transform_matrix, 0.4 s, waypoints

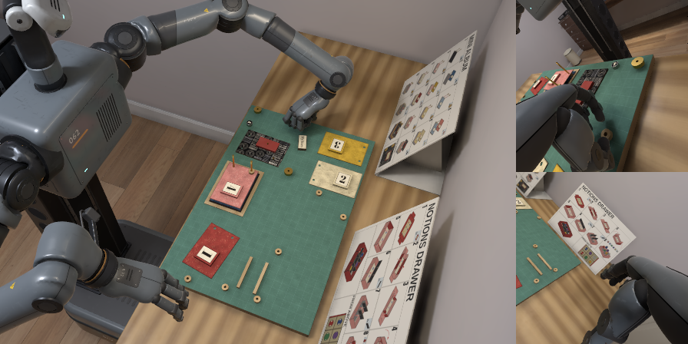R 439 -302 305, -1 0 -100, 97 25 0, 96, tips 17 -13 122, 29 106 123, 6 107 125, -18 107 121. L 498 442 33, 0 1 -100, 63 77 1, 12, tips 17 -26 107, 26 -67 109, 6 -44 75, -13 -40 67. Base. Camera 760 -568 1205, -22 55 -81, 93 38 0
right matrix: -0.254 0.967 -0.006 0.439 0.967 0.254 0.005 -0.302 0.006 -0.004 -1.000 0.305; gripper: 0.096; thumb: 0.017 -0.013 0.122; index: 0.029 0.106 0.123; middle: 0.006 0.107 0.125; ring: -0.018 0.107 0.121
left matrix: -0.773 0.635 -0.003 0.498 0.634 0.773 0.013 0.442 0.011 0.008 -1.000 0.033; gripper: 0.012; thumb: 0.017 -0.026 0.107; index: 0.026 -0.067 0.109; middle: 0.006 -0.044 0.075; ring: -0.013 -0.040 0.067
base: 0.000 0.000 0.000

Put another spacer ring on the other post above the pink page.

right matrix: -0.262 0.965 -0.006 0.439 0.965 0.262 0.007 -0.302 0.008 -0.004 -1.000 0.305
left matrix: -0.773 0.635 -0.002 0.500 0.634 0.773 0.014 0.441 0.010 0.009 -1.000 0.017; gripper: 0.013; index: 0.026 -0.066 0.109
